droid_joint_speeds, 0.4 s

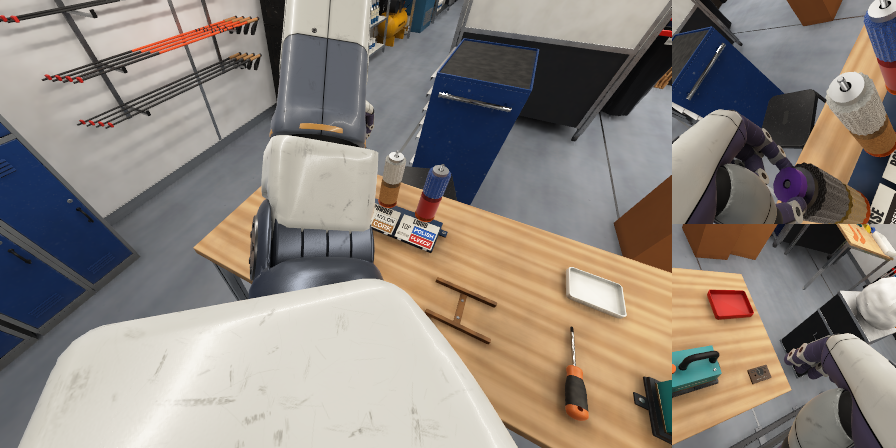R joints 99 32 -66 91 -113 98 -127, 610 -135 455, 0 0 -100, 100 0 0, 96, tips 15 -12 123, 21 106 124, 4 106 125, -13 107 122, -28 104 102. L joints -18 136 -77 92 -113 -45 -116, 253 717 237, 0 0 -100, -97 -25 0, 12, tips 15 -28 124, 17 -66 125, 6 -44 71, -10 -40 63, -21 -39 57. Torso joints 820. Base. Head 79 49. Camera 65 76 648, 13 64 -76, 98 -20 0

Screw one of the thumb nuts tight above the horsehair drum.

[0.00, 0.00, 0.00, 0.00, 0.00, 0.00, 0.00, 0.00, 0.000, 0.000, 0.000, 0.000, 0.000, 0.000, 0.000, 0.000, 0.000, 0.000, 0.000, 0.000, 0.000, 0.000, 0.000, -0.21, -0.40, 0.20, -0.91, -0.88, -1.15, -0.61, 1.00, -0.002, 0.017, 0.012, -0.004, -0.018, 0.012, 0.000, 0.000, -0.011, -0.001, 0.000, -0.011, 0.001, -0.003, -0.006, 0.000, 0.000, 0.000, 0.000, 0.00, 0.00]
